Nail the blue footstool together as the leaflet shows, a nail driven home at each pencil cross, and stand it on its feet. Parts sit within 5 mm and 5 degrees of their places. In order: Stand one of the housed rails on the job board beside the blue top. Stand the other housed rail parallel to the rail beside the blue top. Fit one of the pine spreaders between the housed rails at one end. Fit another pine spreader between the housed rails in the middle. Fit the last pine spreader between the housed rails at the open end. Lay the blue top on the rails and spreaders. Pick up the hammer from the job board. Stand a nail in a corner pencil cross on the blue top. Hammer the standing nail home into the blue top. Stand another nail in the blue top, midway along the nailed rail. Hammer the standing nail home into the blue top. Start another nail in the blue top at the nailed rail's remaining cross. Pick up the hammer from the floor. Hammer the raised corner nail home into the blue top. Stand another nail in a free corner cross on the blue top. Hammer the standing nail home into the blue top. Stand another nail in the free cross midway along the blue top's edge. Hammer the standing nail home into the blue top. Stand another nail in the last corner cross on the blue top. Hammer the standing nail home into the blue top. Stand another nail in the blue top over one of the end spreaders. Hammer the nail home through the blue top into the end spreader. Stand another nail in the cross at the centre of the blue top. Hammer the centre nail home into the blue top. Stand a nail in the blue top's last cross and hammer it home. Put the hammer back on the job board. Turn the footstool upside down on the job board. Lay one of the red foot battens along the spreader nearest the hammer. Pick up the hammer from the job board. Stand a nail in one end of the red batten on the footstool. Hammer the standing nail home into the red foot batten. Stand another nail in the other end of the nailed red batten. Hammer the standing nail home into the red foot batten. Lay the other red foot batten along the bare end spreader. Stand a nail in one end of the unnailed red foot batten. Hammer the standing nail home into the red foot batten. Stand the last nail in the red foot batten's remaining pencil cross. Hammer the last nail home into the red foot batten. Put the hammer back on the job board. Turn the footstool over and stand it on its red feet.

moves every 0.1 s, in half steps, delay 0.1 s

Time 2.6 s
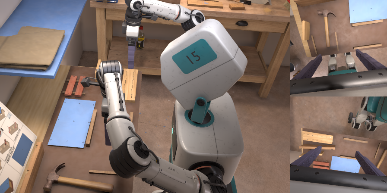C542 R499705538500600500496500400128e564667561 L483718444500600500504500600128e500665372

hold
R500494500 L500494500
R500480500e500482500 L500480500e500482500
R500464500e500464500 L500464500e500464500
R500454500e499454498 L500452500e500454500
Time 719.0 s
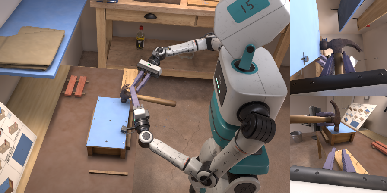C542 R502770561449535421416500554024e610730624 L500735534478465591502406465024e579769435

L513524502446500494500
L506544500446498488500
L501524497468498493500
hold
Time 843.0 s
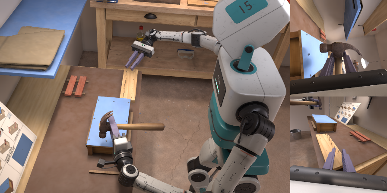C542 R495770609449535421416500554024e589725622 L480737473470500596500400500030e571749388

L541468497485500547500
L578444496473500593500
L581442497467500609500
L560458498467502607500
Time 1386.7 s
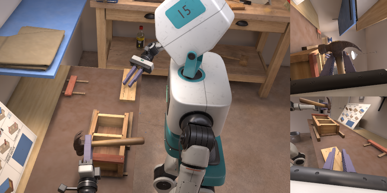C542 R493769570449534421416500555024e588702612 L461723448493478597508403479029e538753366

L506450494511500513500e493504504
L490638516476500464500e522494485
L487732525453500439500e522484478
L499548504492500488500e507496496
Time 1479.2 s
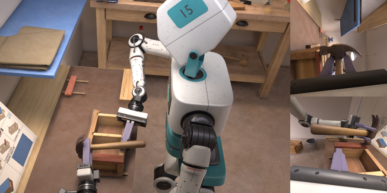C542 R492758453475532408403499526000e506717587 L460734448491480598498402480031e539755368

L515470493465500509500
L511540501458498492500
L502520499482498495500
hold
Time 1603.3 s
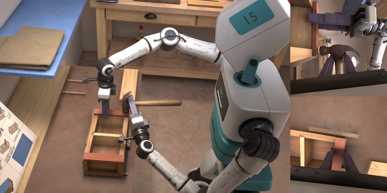C542 R471765509499600497504503600034e537682545 L499740514476483596493402481032e573768404

L509350482525500540500e484496524
L501516502498500494500
L484698522469500443500
L487678519472500450500
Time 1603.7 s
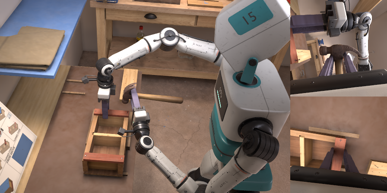C542 R471765509500600497504503600034e537682545 L499742515476485596490402482032e572767403

L506432492512500519500
L515342481525500551500e493500525
L509350482525498540500e487498525
L501516502496500495500e501500491
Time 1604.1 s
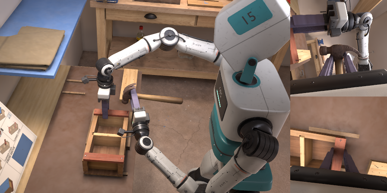C542 R471765509500600497504503600034e537682545 L501722512480470593509405472032e571767407

L484698522469500443500e511502467
L487676519474500450500e509500474
L506432492512500519500e502502512
L515342481523500552500e491500526
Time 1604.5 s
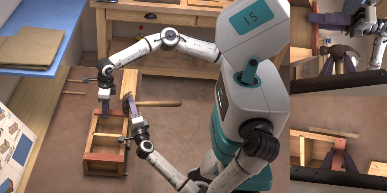C542 R471765509499600497504503600034e537682545 L500740514476483596493402481032e573767404

L509350482525500540500e488498529
L501516502498500494500e503500495
L484698522469500443500e512500467
L487678519471500448500e508500472
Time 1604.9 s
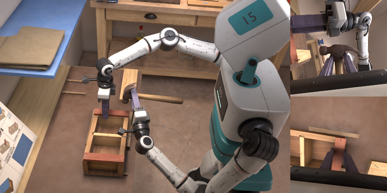C542 R471765509500600497504503600034e537682545 L499742515476485596490402482032e572767403

L506430492512498519500e502502512
L514360483513500548500e482492502
L510404491488502527500e444462455
L509528501452500494500e429436414
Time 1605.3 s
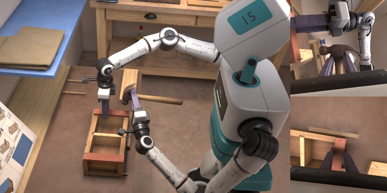C542 R471765509500600497504503600034e537682545 L501728513479484596505401484032e566763399

L499546498465496488500e457454442
Le484480482
hold
hold
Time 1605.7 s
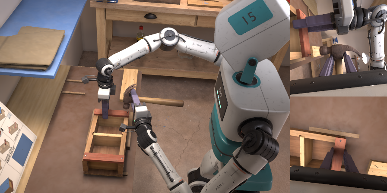C542 R471765509500600497504503600034e537682545 L500734513477500597500400500032e561757392

L501456502526504510500e533538544
L501416497552504519500e564566595
L500430494545502515500
L499474496
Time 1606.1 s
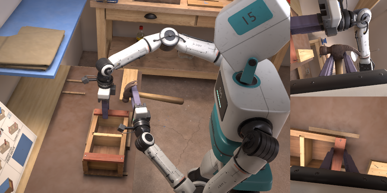C542 R471765509500600497504503600034e537682545 L501722512480473594509404475032e570766405

L491598511487498471500
L483736526461500430500
L493624511482500464500
L510382484518500538500
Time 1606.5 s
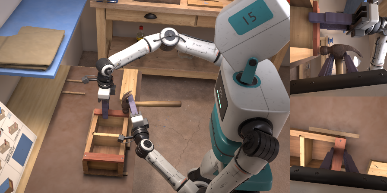C542 R471765509499600497504503600034e537682545 L499743515475488596486402484032e572767403

L514336479525500553500e490500522
L508386487e484492509
L495582510484500476500e503498476
L481734527461500430500e504496461
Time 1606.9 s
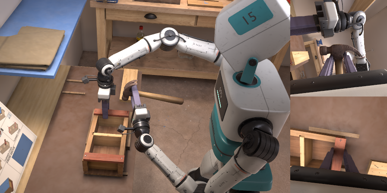C542 R471765509500600497504503600034e537682545 L500730513478479595501402479032e571766404

L493622513483500466500e507500483
L512382486519500540500e500502519
L516336478527500552500
L508384487517500528500
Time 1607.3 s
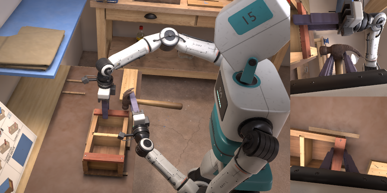C542 R471765509500600497504503600034e537682545 L500725513479473594507404474032e571767406

L495578510486500475500
L483734526462500432500
L493620511481500466500
L512380484518500538500
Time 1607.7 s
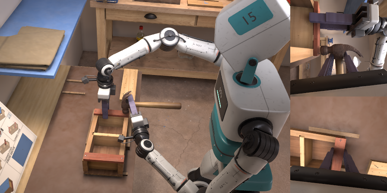C542 R471765509499600497504503600034e537682545 L499743515475489596486402485032e571766403

L514336479527500552500e493502525
L508386487518500530500
L495578510486500477500
L483730526462500432500
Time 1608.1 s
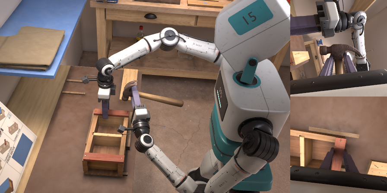C542 R471765509500600497504503600034e537682545 L500731514478479595500402478032e571766404

L493618511481500466500
L510384484516500537500
L512336477523500552500e487498519
L508386487515500529500e482492508
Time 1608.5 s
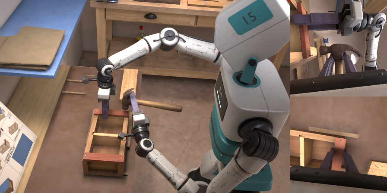C542 R471765509500600497504503600034e537682545 L500725513479473594507404474032e571767406

L495578510486500475500e501496477
L481732527461500430500e504496461
L493620511481500466500e507500483
L512380484519500540500e502502518
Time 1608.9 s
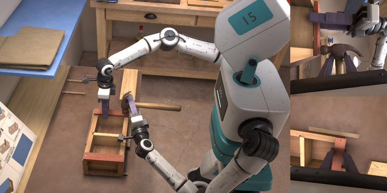C542 R471765509499600497504503600034e537682545 L499743515475489596486402485032e571766402

L514334477528500554500e498504528
L508384487e488498516
L495578510486500475500e504500480
L483732526462500432500e505496463
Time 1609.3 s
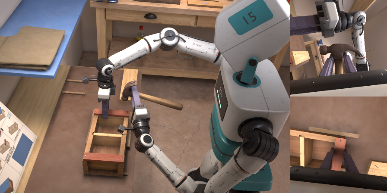C542 R471765509500600497504503600034e537682545 L500731514478479595500402479031e570766403

L493618511483500468500e507500483
L510384484518500536500
L512336477522500550500
L508384487515498529500
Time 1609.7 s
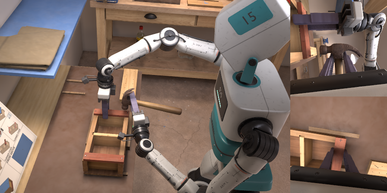C542 R471765509500600497504503600034e537682545 L500725513479473594506404474032e571767406

L497578509485500478500
L483732526461500430500
L490618509483500466500e504498480
L512380484519500540500e497500516
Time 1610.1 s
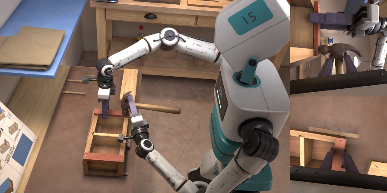C542 R471765509499600497504503600034e537682545 L499743515475488596486402485031e571766402

L514334479527500552500
L508384487517500528500
L495578510486500477500
L483732526462500432500
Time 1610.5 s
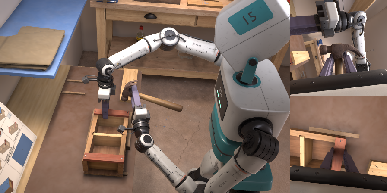C542 R471765509499600497504503600034e537682545 L500731514478479595500402479032e570766404

L493618511483500466500
L510384484518500536500e495500510
L514366483504500545500e464478478
L511452494466500513500e428442426
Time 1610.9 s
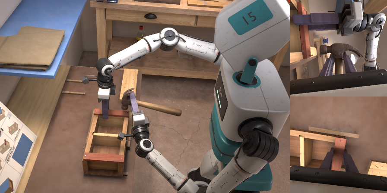C542 R471765509500600497504503600034e537682545 L500727513479478595505402479032e569765402

L504546501455498489500e440440423
L495528497479498492500
L500502500
L503494501500500500500
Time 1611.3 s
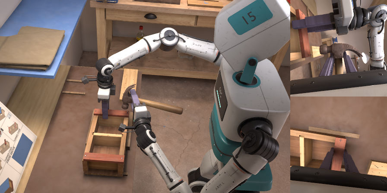C542 R471765509500600497504503600034e537682545 L500734513477500597500400500031e561758392

hold
hold
hold
L520490498490500547500
L539482498477500593500
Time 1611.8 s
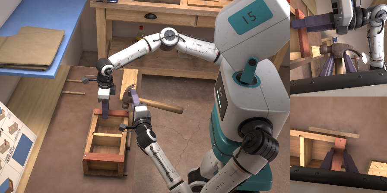C542 R471765509500600497504503600034e537682545 L501734513477500597504400501031e562758391

L539484498474500609500
L529488499474500609500
L523490499474500609500
L518490498476500602500
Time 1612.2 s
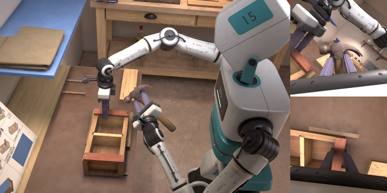C542 R471765509500600497504503600034e537682545 L509731513477500597576437518031e562756387

L510494499484500562500
L504500499495500523510
hold
hold
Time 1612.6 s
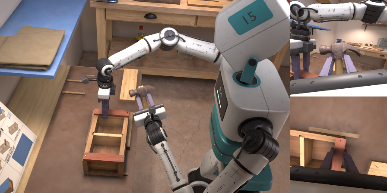C542 R471765509500600497504503600034e537682545 L510730513477500597594474522031e561754385

hold
L500496500499500498460
L502498499499500498460
L502498499500500500460
